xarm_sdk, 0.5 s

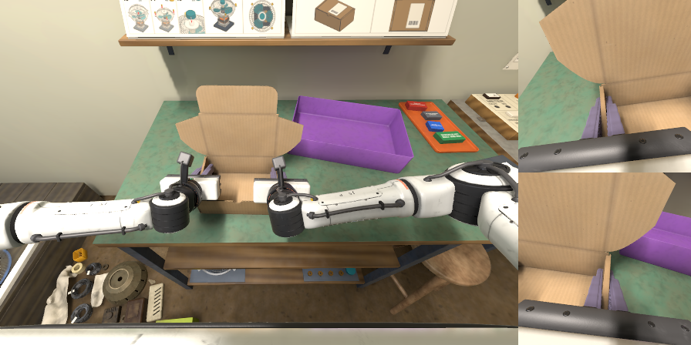R 529 -54 31, 83 -2 -55, -2 -100 0, 9. L 535 155 41, 84 -2 -54, -2 -100 0, 9. Base. Head 0 52. Camera 144 0 516, 62 0 -78, 0 -100 0
right.set_servo_cartesian([528.9, -54.5, 31.1, -179.7, -56.6, -1.5])
right.set_gripper_position(63)
left.set_servo_cartesian([535.0, 155.5, 41.0, 179.9, -57.2, -1.2])
left.set_gripper_position(58)
base.move(0.0, 0.0, 0.0)
head.move(-0.1, 51.7)

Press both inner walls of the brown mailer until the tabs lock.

right.set_servo_cartesian([528.2, -54.4, 24.6, -179.6, -59.1, -0.6])
right.set_gripper_position(56)
left.set_servo_cartesian([537.0, 156.4, 7.7, 180.3, -57.0, -0.9])
left.set_gripper_position(46)
